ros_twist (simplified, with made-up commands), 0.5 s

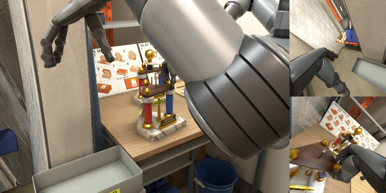R 474 -23 197, 0 -1 -100, 95 -30 1, 30, tips 16 23 123, 26 70 125, 6 69 124, -13 41 60. L 291 441 408, 0 -1 -100, -64 -77 1, 96, tips 17 13 122, 29 -106 123, 6 -107 125, -18 -107 121. Base. Camera -162 645 509, 71 -59 -38, -65 -76 -3

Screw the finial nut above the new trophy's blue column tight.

right_twist: {linear: {x: -0.003, y: 0.000, z: 0.001}, angular: {x: -0.01, y: 0.01, z: 1.86}}
right_gripper: {position: 0.031}
right_thumb: {thumb_x: 0.000, thumb_y: 0.000, thumb_z: 0.000}
right_index: {index_x: 0.000, index_y: 0.002, index_z: 0.000}
right_middle: {middle_x: 0.000, middle_y: 0.000, middle_z: 0.000}
right_ring: {ring_x: 0.000, ring_y: -0.002, ring_z: 0.006}
left_twist: {linear: {x: 0.000, y: 0.001, z: 0.000}, angular: {x: 0.00, y: 0.00, z: 0.00}}
left_gripper: {position: 0.096}
left_thumb: {thumb_x: 0.000, thumb_y: 0.000, thumb_z: 0.000}
left_index: {index_x: 0.000, index_y: 0.000, index_z: 0.000}
left_middle: {middle_x: 0.000, middle_y: 0.000, middle_z: 0.000}
left_ring: {ring_x: 0.000, ring_y: 0.000, ring_z: 0.000}
cmd_vel: {linear: {x: 0.000, y: 0.000}, angular: {z: 0.000}}
